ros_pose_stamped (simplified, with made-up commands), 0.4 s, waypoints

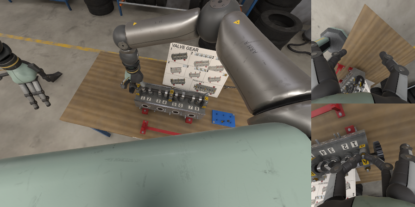R 514 48 203, 0 0 -100, 52 86 0, 5, tips 0 -13 143, 23 90 139, 0 10 144, -23 91 139. L 490 453 315, 0 1 -100, 99 16 0, 83, tips 0 52 145, 23 -102 130, 0 -49 146, -23 -102 129. Base. Camera 117 -5 780, 44 -6 -90, -13 -99 0
right_pose: {position: {x: 0.5144, y: 0.0484, z: 0.2027}, orientation: {x: -0.269, y: -0.963, z: 0.000, w: 0.000}}
right_gripper: {position: 0.0053}
right_thumb: {thumb_x: 0.0000, thumb_y: -0.0131, thumb_z: 0.1433}
right_index: {index_x: 0.0230, index_y: 0.0900, index_z: 0.1391}
right_middle: {middle_x: 0.0000, middle_y: 0.0099, middle_z: 0.1442}
right_ring: {ring_x: -0.0230, ring_y: 0.0910, ring_z: 0.1386}
left_pose: {position: {x: 0.4900, y: 0.4527, z: 0.3148}, orientation: {x: -0.648, y: -0.762, z: -0.001, w: 0.003}}
left_gripper: {position: 0.0834}
left_thumb: {thumb_x: 0.0000, thumb_y: 0.0518, thumb_z: 0.1450}
left_index: {index_x: 0.0230, index_y: -0.1023, index_z: 0.1295}
left_middle: {middle_x: 0.0000, middle_y: -0.0493, middle_z: 0.1464}
left_ring: {ring_x: -0.0230, ring_y: -0.1022, ring_z: 0.1291}
base: {forward: 0.0000, left: 0.0000, turn_left: 0.000}

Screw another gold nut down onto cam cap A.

right_pose: {position: {x: 0.5139, y: 0.0481, z: 0.2006}, orientation: {x: -0.260, y: -0.966, z: 0.001, w: 0.000}}
right_gripper: {position: 0.0143}
right_thumb: {thumb_x: 0.0000, thumb_y: -0.0165, thumb_z: 0.1433}
right_index: {index_x: 0.0230, index_y: 0.0901, index_z: 0.1388}
right_middle: {middle_x: 0.0000, middle_y: 0.0149, middle_z: 0.1452}
right_ring: {ring_x: -0.0230, ring_y: 0.0915, ring_z: 0.1389}
left_pose: {position: {x: 0.4902, y: 0.4525, z: 0.3149}, orientation: {x: -0.648, y: -0.762, z: -0.001, w: 0.003}}
left_gripper: {position: 0.0839}
left_thumb: {thumb_x: 0.0000, thumb_y: 0.0516, thumb_z: 0.1450}
left_index: {index_x: 0.0230, index_y: -0.1018, index_z: 0.1298}
left_middle: {middle_x: 0.0000, middle_y: -0.0489, middle_z: 0.1464}
left_ring: {ring_x: -0.0230, ring_y: -0.1015, ring_z: 0.1300}
